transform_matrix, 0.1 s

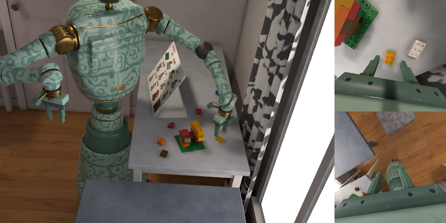R 303 -399 310, 0 0 -100, -81 -59 0, 45. L 529 372 50, -1 0 -100, -14 99 0, 57. Base. Camera 1481 -813 1265, -61 52 -60, 60 79 7
right matrix: 0.590 -0.807 -0.002 0.303 -0.807 -0.590 0.000 -0.399 -0.001 0.001 -1.000 0.310; gripper: 0.045
left matrix: -0.990 -0.138 -0.011 0.529 -0.138 0.990 -0.003 0.372 0.011 -0.001 -1.000 0.050; gripper: 0.057
base: 0.000 0.000 0.000

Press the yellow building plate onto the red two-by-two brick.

right matrix: 0.590 -0.807 -0.001 0.303 -0.807 -0.590 0.000 -0.399 -0.001 0.001 -1.000 0.310
left matrix: -0.988 -0.153 -0.006 0.530 -0.153 0.988 0.004 0.371 0.005 0.005 -1.000 0.045
